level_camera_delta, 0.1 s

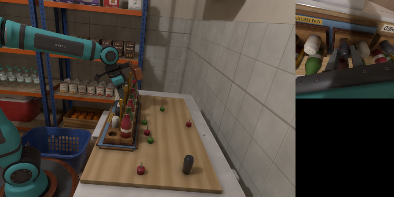R -94 377 873, 30 94 13, -39 0 92, 30. Camera 472, 4 39 92, 100 -9 0

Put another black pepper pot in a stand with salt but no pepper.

R500507501500500500492
